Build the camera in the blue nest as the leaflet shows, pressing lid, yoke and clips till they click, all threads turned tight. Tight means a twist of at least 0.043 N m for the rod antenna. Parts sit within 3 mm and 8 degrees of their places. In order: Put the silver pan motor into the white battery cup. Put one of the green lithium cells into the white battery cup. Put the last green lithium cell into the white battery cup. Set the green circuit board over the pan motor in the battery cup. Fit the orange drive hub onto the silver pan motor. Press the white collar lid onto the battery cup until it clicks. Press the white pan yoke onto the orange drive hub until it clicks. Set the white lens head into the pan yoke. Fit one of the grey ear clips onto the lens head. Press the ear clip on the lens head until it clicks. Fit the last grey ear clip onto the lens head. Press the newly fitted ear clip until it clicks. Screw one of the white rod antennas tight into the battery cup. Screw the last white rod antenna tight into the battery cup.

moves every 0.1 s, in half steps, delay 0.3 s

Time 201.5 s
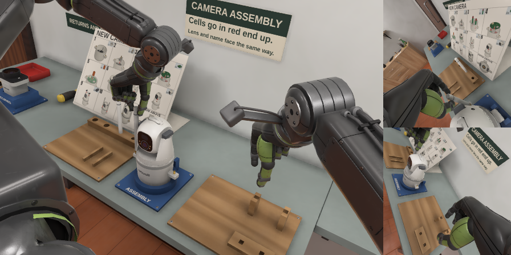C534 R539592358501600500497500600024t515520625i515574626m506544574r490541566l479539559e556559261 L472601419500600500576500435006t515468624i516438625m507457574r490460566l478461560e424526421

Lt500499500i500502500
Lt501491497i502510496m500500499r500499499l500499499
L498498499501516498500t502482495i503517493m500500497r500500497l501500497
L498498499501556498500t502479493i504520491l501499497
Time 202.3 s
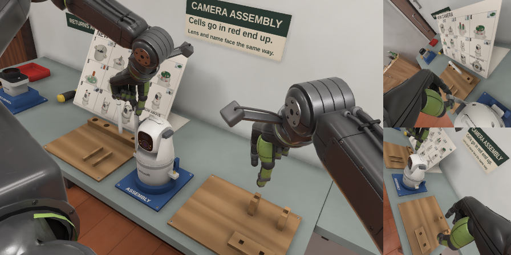C534 R539592358501600500497500600024t515520625i515574626m506544574r490541566l479539559e556559261 L472602420500600499555500417000t514465624i521444625m507457571r490460563l479461557e421526421

L497496501500604500500t509480493i503519492m500500497r500500497l500500498
L498498499500604500500
L498498499500602500500t505480492m500500497r500499497l500499498e391550509
L498498499500598500500
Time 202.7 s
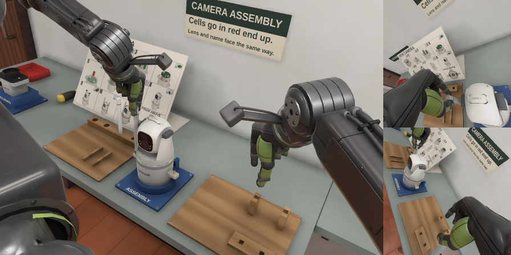C534 R539592358501600500497500600024t515520625i515574626m506544574r490541566l479539559e556559261 L473602420500600499480499402000t514466624i517444625m507456568r490460560l479460554e404527425

L498498499501592498500
L499498497501586498500t501480492m500499498r499499499l500499499
L499498497500580500500
L499498497500578500500e485538505
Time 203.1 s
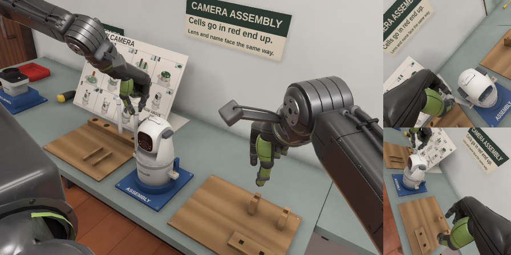C534 R539592358502600500497500600024t515520625i515574626m506544574r490541566l479539559e556559261 L473602420499600499418499442000t518465624i516443625m507456565r491459557l479459552e382537427

L499498497500578500500t501481493r500498499l500500499e498548512
L498498499500580500500e513550516
L498498499500586500500e529550520
L499498497500594500500
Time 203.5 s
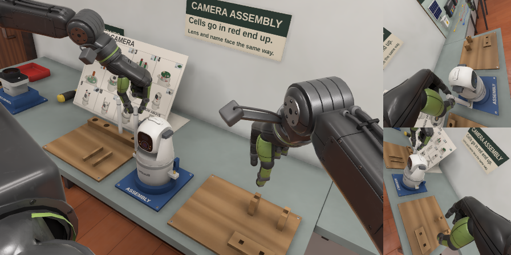C534 R539592358502600500497500600024t515520625i515574626m506544574r490541566l479539559e556559261 L473601420500600499400500498001t517465624i516443625m507455563r490458556l478458552e373546427

L499498497500600500500
L499498497501604498500
L500496496501606498500
L500496496500606500500e597498510
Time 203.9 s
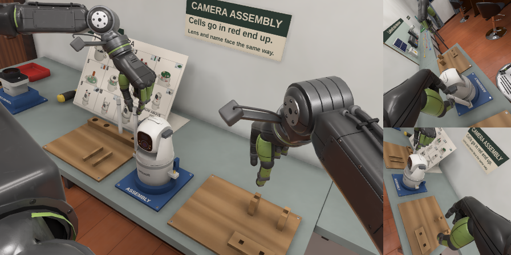C534 R539592358502600500497500600024t515520625i515574626m506544574r490541566l479539559e556559261 L473602420499600499419500559001t517465624i516443625m507455563r490457556l478458551e379556431

L497498497500592500500
L496496499500570500500e565492499
L496496499500542500500t500481493
L498498499502518501500
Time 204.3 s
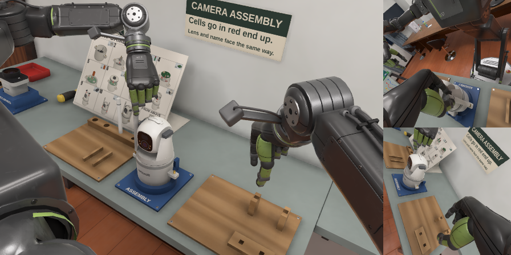C534 R539592358502600500497500600024t515520625i515574626m506544574r490541566l479539559e556559261 L473602419500600499484501599001t517465624i516443625m507455563r490457556l478458551e397557434

hold
hold
hold
Lt500490497i502511496
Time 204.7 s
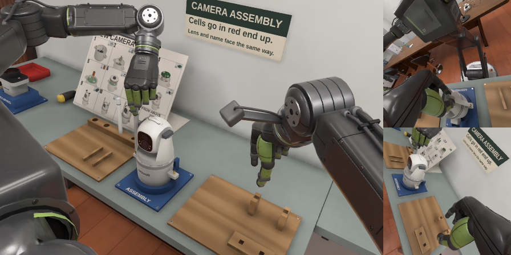C534 R539592358502600500497500600024t515520625i515574626m506544574r490541566l479539559e556559261 L473602419500600499510501599001t517465624i516443625m507455563r490457556l478458551e406557434

Lt499500500i500501500
Lt500502500i500498500
L496498499500500496500t500504500i499496500
L492498499497498473500t499505500i499493500m500500502r500501502l500501501e454504502
L487500499496494449500i499493499m500501505r500504504l501503503
L483500500496492438500t499502500i500496500m500501504r500501505l501502505
L483500500496494438500t499500500i500499500m499501507r500501503
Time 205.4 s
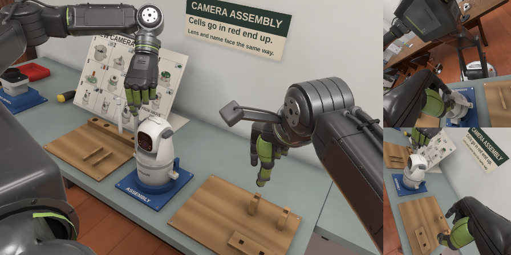C534 R539592358501600500497500600024t515520625i515574626m506544574r490541566l479539559e556559261 L473602419501600499510501599005t517468624i516441626m507455563r490457556l478458551e406557434

L487502499496494438500m499499504r500499505
L492504499496494443500m500499504l500499503
L494502498499496463500m500500502
Lm500501503r500500502l500500503
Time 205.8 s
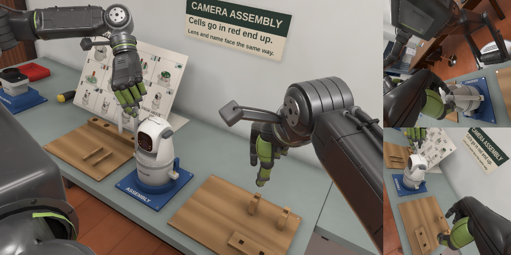C534 R539592358502600500497500600024t515520625i515574626m506544574r490541566l479539559e556559261 L472602419541591498506500600011t516471624i515434626m507456568r490459560l479461555e385562433

Lm500500502
Lm500500502
Lr500501501
hold
